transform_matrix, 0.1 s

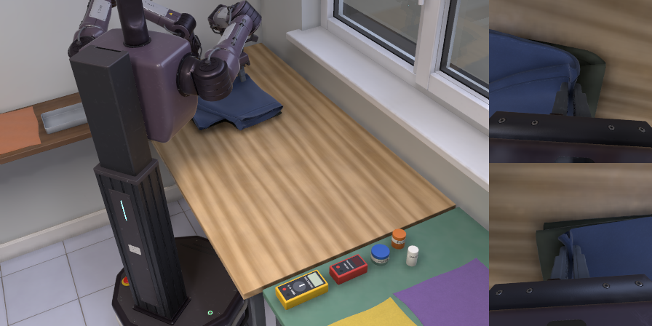R 610 -14 76, 11 -7 -99, -53 -85 0, 8. L 439 96 75, 0 0 -100, 53 85 -1, 7. Base. Camera -1068 -974 1136, 68 40 -61, 45 -89 -8
right matrix: 0.839 -0.532 0.113 0.610 -0.527 -0.847 -0.075 -0.014 0.136 0.003 -0.991 0.076; gripper: 0.008
left matrix: -0.848 0.530 -0.003 0.439 0.530 0.848 -0.004 0.096 0.000 -0.005 -1.000 0.075; gripper: 0.007
base: 0.000 0.000 0.000

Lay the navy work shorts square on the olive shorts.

right matrix: 0.838 -0.531 0.130 0.615 -0.524 -0.848 -0.083 -0.004 0.154 0.001 -0.988 0.066; gripper: 0.005
left matrix: -0.849 0.528 0.000 0.444 0.528 0.849 -0.001 0.106 0.000 -0.001 -1.000 0.067; gripper: 0.004
